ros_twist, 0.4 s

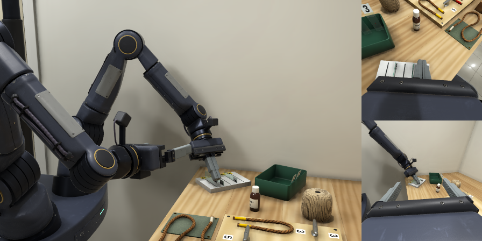R 427 -136 214, 39 92 -7, 92 -38 13, 110. L 521 146 48, 41 -56 -72, -81 -59 0, 0. Camera 622 -970 472, -18 96 -22, 98 19 0

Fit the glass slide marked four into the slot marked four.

right_twist: {linear: {x: 0.000, y: 0.000, z: 0.000}, angular: {x: 0.00, y: 0.00, z: 0.00}}
right_gripper: {position: 0.110}
left_twist: {linear: {x: -0.001, y: 0.000, z: -0.007}, angular: {x: 0.00, y: 0.00, z: 0.00}}
left_gripper: {position: 0.000}
